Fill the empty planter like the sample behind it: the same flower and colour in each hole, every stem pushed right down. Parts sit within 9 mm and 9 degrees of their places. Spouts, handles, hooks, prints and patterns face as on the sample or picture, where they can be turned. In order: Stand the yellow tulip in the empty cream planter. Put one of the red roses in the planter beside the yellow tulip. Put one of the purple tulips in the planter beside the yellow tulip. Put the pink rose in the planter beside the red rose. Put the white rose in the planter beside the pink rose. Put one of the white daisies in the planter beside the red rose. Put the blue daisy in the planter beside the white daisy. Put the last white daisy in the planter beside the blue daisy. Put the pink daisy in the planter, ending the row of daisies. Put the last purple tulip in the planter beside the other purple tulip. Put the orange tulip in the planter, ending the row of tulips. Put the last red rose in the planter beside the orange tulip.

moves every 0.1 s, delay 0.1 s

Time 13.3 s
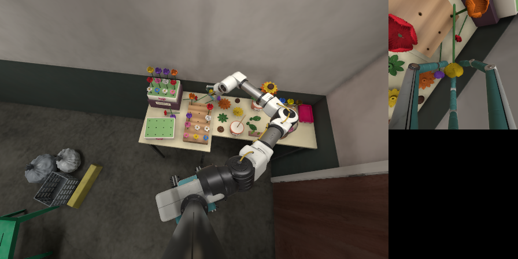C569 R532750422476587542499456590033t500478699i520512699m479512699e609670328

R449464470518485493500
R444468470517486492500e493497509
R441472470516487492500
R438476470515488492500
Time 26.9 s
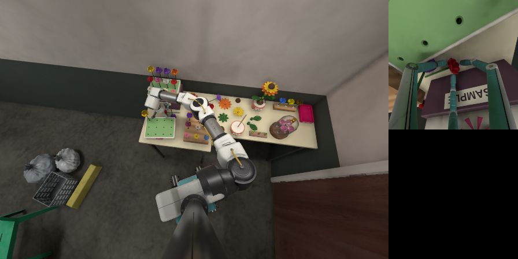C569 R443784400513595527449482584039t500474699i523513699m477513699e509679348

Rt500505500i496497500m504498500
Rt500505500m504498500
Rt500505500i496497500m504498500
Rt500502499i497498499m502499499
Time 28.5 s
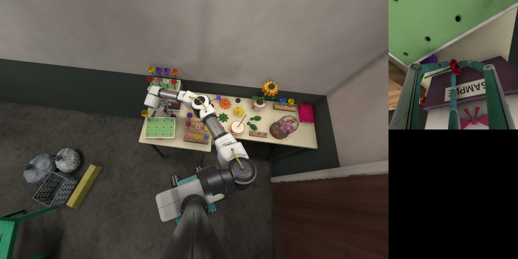C569 R443778400512595528449482584027t500481699i518511699m483510699e512675350

R494435494502500514500
R494433492503501517500
R494433490502501518500e547475512
R493433487502501520500i493495497m506496498e547478509
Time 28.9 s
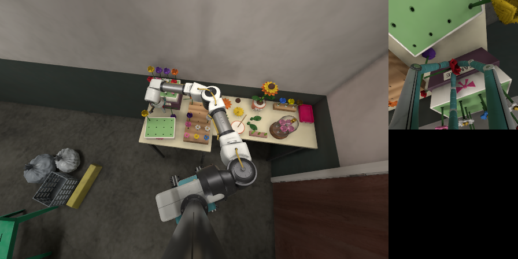C569 R440758399498595530453472584027t500481699i518511699m483510699e525664356

R492433485502501521500t500505498i492495497e547482506
R492435482502501522500
R491439480501500523500m507497498
R491445477501500523500
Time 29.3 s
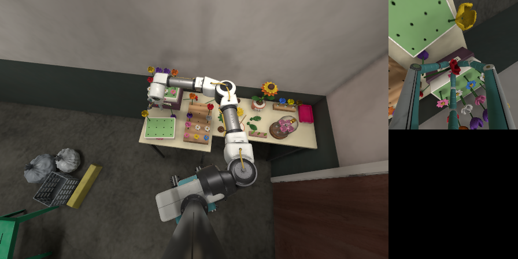C569 R436738395476591533462460583026t500481699i517511699m482510699e540658359

R490451476500500524500t500506499m508497498
R489459475500500524500m508496498
R489468474499500524500
R488478473499499524500i491494497
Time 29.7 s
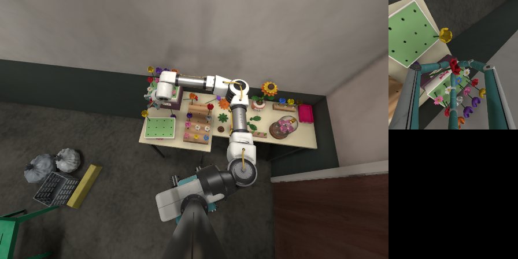C569 R431720388453581534475450583026t500482699i517511699m483510699e554657358

R488487472499499524500t500505499i493495498m506497498
R487498472499499524500t500504499i494496498m505498498
R487508472498498524500
R485520472498498524500
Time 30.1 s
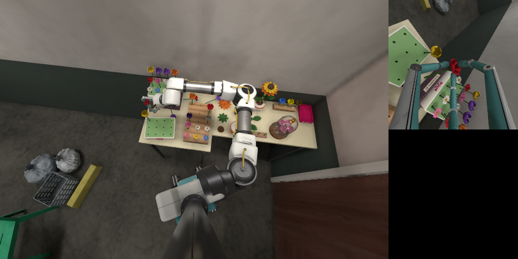C569 R425714379433566533488446583026t500481699i518511699m483510699e563664356

R485531473497497524500t500504499
R484543473497497524500
R484552474497497523500
R485557477497497521500
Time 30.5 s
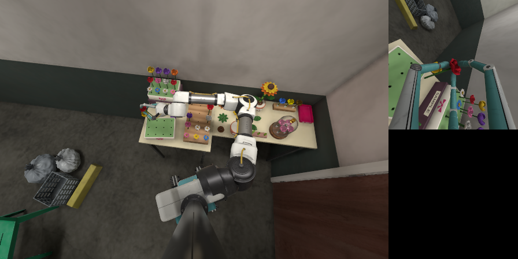C569 R419722371416546530501447585026t500481699i518511699m483510699e568680351

R486556480498497518500i493495498m506497499e501567463
R489545486499498513500t500505499i492495498e498552468
R493533490499499508500e498536476
R496521495500499505500e498520486
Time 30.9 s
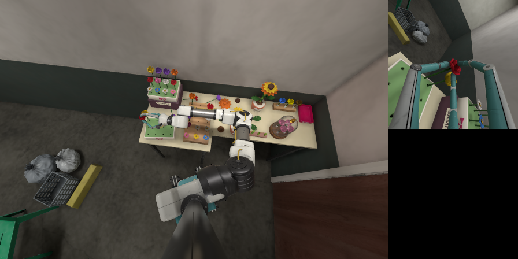C569 R414738364408528525509451587026t500481699i518511699m483510699e569702339

R498516496e499511492
R499511498
R499507498
R499504499
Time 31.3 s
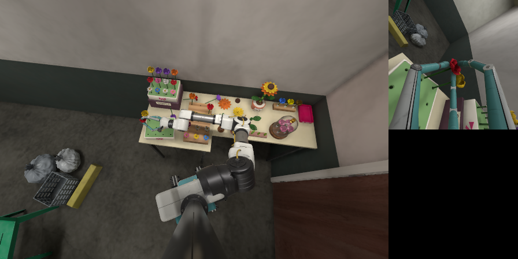C569 R413745363406524524510451587026t500481699i517511700m483510699e568708335

hold
hold
hold
hold
hold
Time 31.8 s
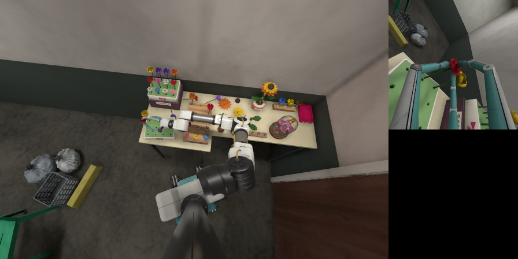C569 R413746364406524524510451587026t500481699i517511700m483510699e568709335

R500501497502500500500
R501504496504500501500
R501506495504500501500
R501507496
R500507498
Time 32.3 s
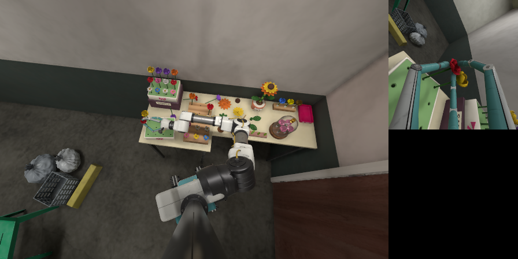C569 R413747363406523525510449585026t500481699i517511700m483510699e568710334

R500509499
R499510499
R499512499
R499514498
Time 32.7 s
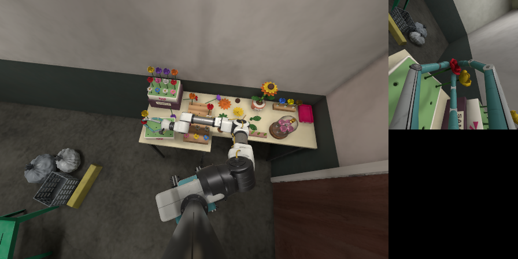C569 R413750363406522525511448585026t500482699i518511700m483511699e568712333

R500515498i491495497m506495498
R500516499t500505498i490494496
R501516499
R500517499
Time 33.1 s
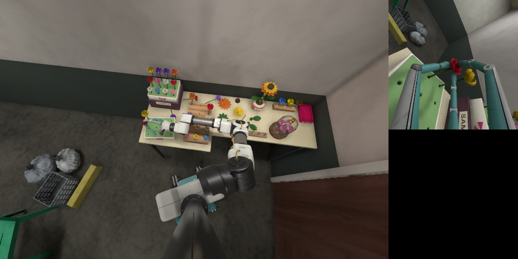C569 R413755363406522525511448585026t500483699i519511700m484511699e566713332

R500516499t500504499
R500512499
hold
hold
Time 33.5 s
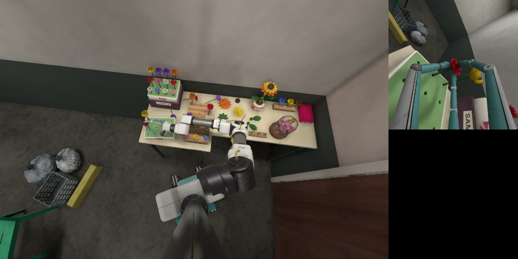C569 R413759363406522525511448585026t500483699i519511699m484511699e565714332

Ri489495497m506495498
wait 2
R500504499
R500505499
hold
Rt501502499
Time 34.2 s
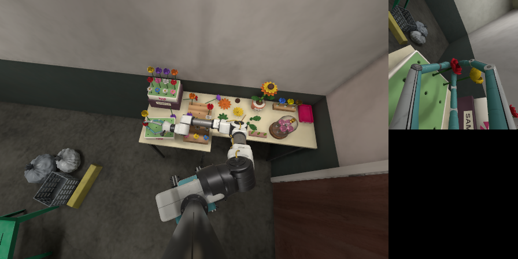C569 R413759363406522525511448585025t500484699i520512700m485511699e565714332

R500504498
Rm504499499
Rm503501499
Ri487493496m503502499
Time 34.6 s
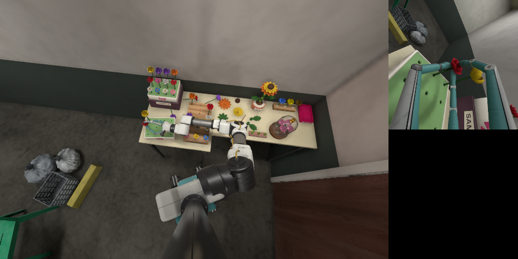C569 R413760363406522525511448585024t500485698i521513700m486509698e565714332

R500502499i493496498m501500499
R500501499i500499500m500499500
R500500499t500499500i501500500m499500500
Rt500497500i501500500m498500500
Rt500496500i500500499m497501500
Rt500496500i501501499m497502500
Rt500490501i506503500m491506501
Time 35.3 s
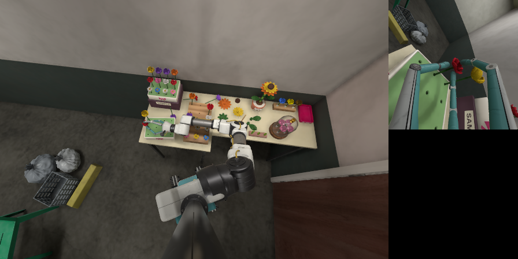C569 R413760363406522525511448585030t500482698i524515700m484509698e565714331

Rt500484501i512506500m486508501
Rt500486501i509505500m487507501
Rt500491501i504502500
Ri498498500
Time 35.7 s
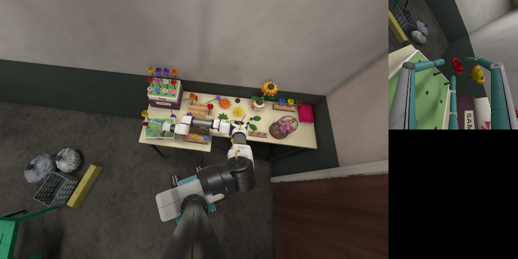C569 R413760363406522525510448585059t500466699i534520700m470517699e565714331

R503498498m499501500
R511496495
R522493493
R533491490
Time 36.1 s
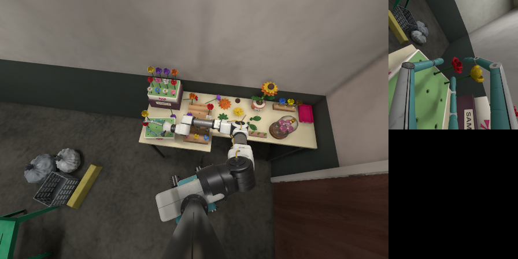C569 R417759362406523525510448585059t500464700i532518700m469518699e569714330

R535487490498501500500
R529481491492503499500
R522475494486506498500e527497488
R519470497482508498500e525499486
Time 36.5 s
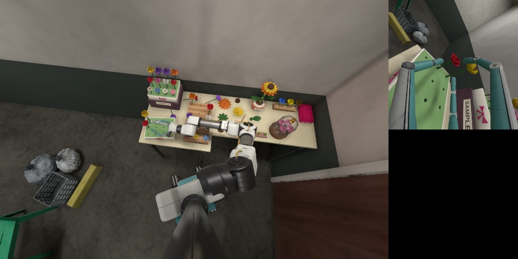C569 R426755360407524526512452587059t500464700i532518700m469518699e577712328

R521470499479509498500e524500485
R525469503478509499500e525497486
R528471506478510499500e525494488
R531472509478511499500e525491491
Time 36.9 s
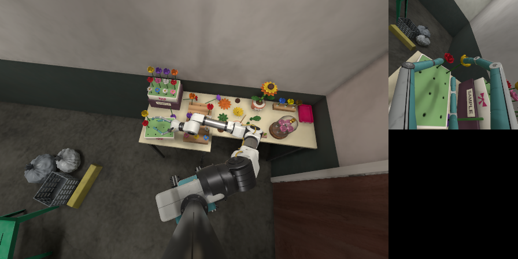C569 R434746361410533529521474594059t500464700i532518700m469518699e585713323

R533474511479511499500e525487493
R536476513479512498500e526484495
R538478515479512499500
R540480517479513499500
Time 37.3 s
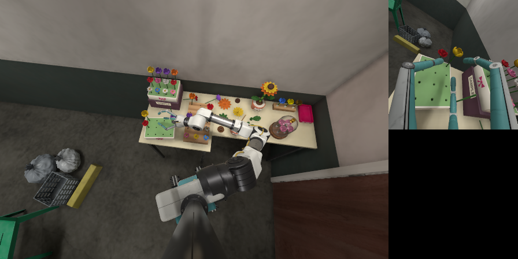C569 R445739365415542531533497594059t500464700i532518700m469518699e592710320

R542482520479514499500
R543483521480514499500
R544485523480514499500
R546487524481515499500
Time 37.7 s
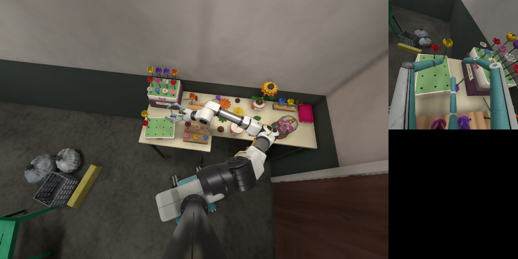C569 R460734372420550533547519586059t500464700i532518700m469518699e600702319

R547489526481516499500
R548491527481516499500
R548493527482516500500
R549495528482517500500
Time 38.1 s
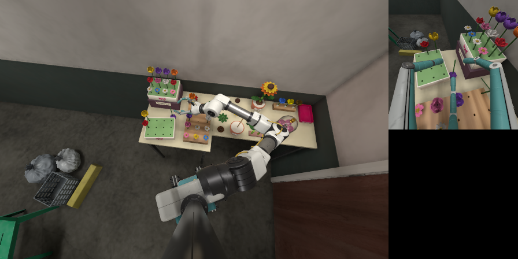C569 R476731381426558534561536570059t500464700i532518700m469518699e608693318

R549497529483517500500
R549498529483518500500
R549500530483518500500
R549501530484519500500
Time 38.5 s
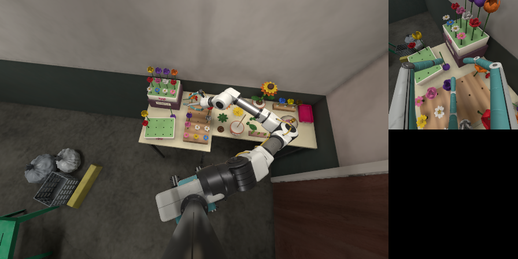C569 R493731391433565536573548549059t500464700i532518700m469518699e614686315

R548504530484519499500
R547505529485519499500
R547507529485520500500
R546509529486520500500
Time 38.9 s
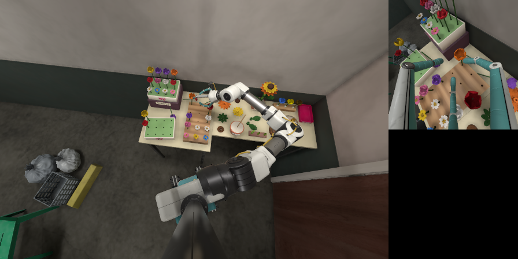C569 R510733401441572537581555522059t500464700i532518700m469518699e617680314

R544511528486521500500
R543513527486521500500
R541515526487521500500
R540516525488521500500
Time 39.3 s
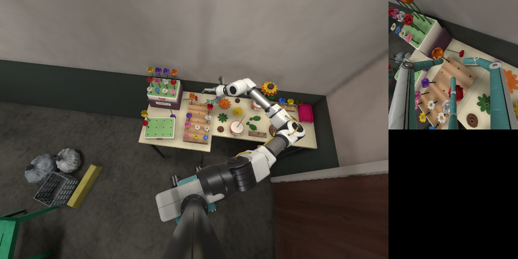C569 R525738411449578537582557494059t500464700i532518700m469518699e618679314

R537518523488522499500
R535520522489522499500
R532522520489522500500
R530523519490523500500
